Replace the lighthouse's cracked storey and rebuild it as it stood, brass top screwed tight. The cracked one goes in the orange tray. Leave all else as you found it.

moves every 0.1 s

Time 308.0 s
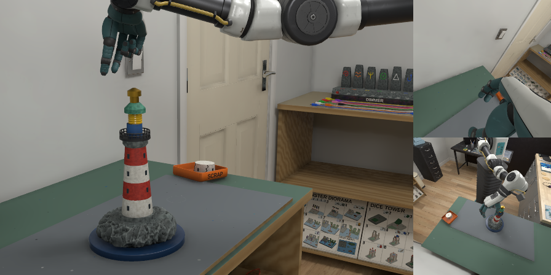C512 R452519505474597499500501600057t515511624i524583625m507583625r490540566l478539559e543494479

hold
hold
hold
hold
hold
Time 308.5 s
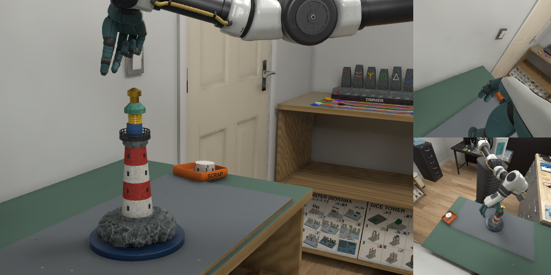C512 R452519505474597499500501600057t515511624i524583625m507583625r490540566l478539559e543494479

done
